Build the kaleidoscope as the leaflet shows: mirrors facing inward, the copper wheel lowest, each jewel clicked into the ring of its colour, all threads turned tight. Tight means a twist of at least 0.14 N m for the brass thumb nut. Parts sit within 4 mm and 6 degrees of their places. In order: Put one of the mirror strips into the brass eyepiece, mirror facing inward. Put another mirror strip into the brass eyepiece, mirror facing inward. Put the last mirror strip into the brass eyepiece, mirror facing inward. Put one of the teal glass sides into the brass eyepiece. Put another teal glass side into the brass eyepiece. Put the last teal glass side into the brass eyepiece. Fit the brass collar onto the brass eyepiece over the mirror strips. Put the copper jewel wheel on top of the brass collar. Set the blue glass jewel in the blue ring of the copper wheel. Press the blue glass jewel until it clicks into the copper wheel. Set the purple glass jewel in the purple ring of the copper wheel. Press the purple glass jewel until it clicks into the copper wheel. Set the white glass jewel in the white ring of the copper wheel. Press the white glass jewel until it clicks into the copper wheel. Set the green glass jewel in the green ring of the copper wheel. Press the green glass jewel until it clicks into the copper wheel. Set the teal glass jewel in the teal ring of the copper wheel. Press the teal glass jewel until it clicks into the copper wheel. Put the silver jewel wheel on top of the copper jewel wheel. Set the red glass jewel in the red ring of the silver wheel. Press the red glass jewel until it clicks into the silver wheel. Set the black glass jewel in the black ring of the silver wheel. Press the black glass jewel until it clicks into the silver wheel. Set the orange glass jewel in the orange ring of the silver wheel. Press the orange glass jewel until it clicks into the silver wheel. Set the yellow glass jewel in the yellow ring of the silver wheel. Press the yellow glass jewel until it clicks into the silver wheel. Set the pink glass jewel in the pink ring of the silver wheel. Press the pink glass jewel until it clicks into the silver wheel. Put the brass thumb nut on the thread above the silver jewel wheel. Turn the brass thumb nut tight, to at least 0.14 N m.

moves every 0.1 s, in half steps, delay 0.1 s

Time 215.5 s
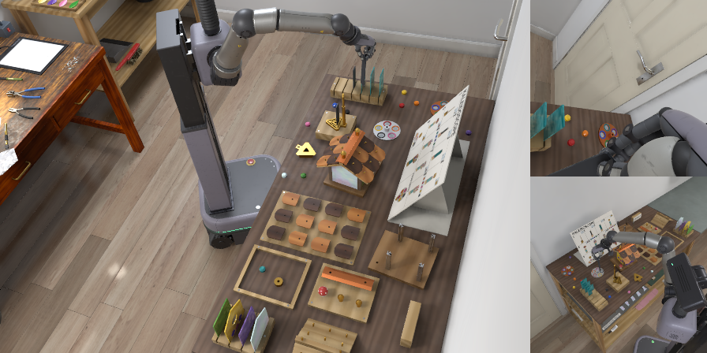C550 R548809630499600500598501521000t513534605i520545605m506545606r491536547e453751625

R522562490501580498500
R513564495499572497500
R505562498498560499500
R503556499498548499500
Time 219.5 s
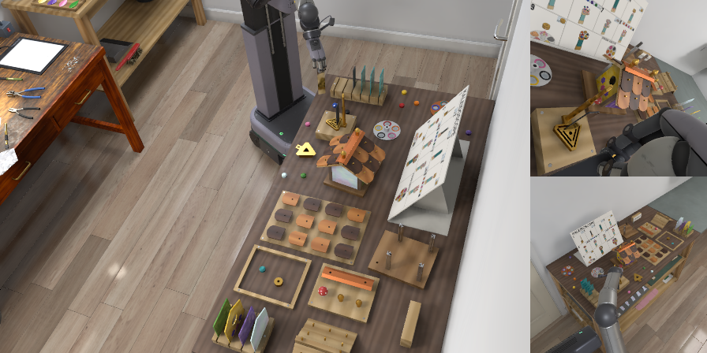C550 R508824642500600500517500401000t513534605i520545605m506544605r491537547e479755732

hold
hold
hold
hold
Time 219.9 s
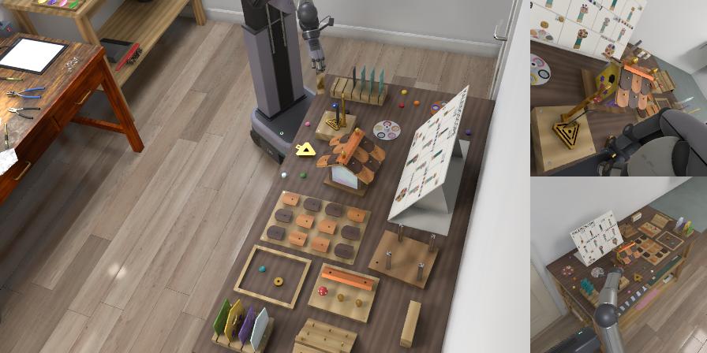C550 R507825642500600500517500401000t513534605i520545605m506544605r491537547e479755732

hold
hold
hold
R511508481498498499500
R520520459497496501500
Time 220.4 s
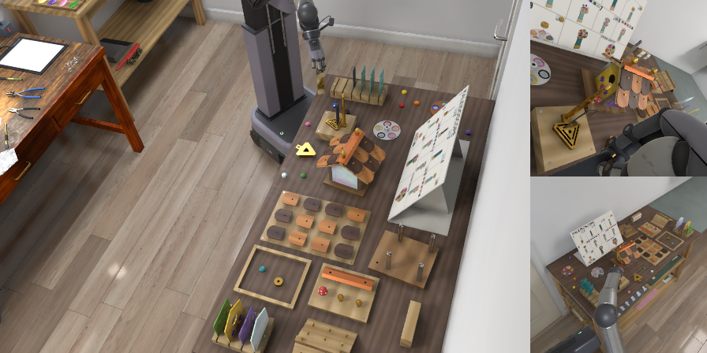C550 R508825642500600500517500401000t513534605i520545605m506544605r491537547e479756731

R531532435496492500500
R535538421496490500500
R536538422494488499500m499494497
R533536429494488499500
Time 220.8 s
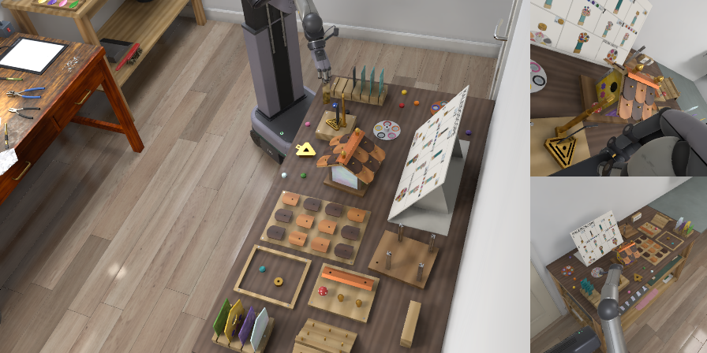C550 R512830631500600498521498402000t513534605i520545605m506544605r491537547e481761723

R527532444
R519528456496494500500
R513518475
hold
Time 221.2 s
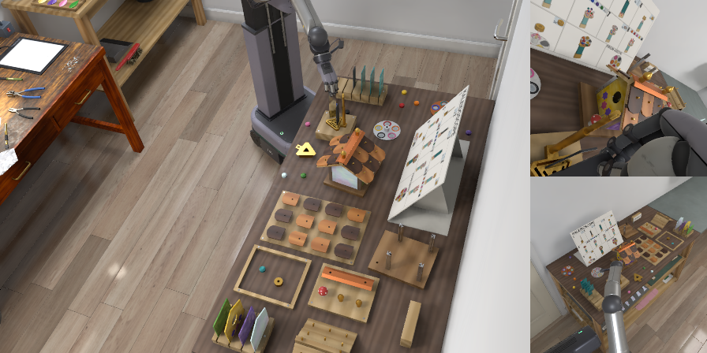C550 R517836620500600496526496404000t513534605i520545605m505544605r491537547e482773711

hold
R501496503
hold
hold
hold
